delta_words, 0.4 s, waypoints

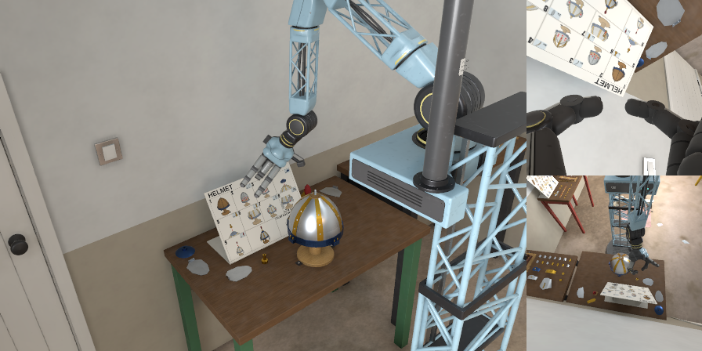R -55 817 1492, -53 79 29, -36 10 -93, 27, tips 0 -27 158, 30 125 157, 0 24 160, -30 123 159. Base. Camera 1200, -3 49 87, 100 6 0

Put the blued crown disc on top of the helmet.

R left 151 up 27 away 10 tipnear 6 cw 4 tipright 14 open 1t500500501i500500500m500500500r500503498 B500500500
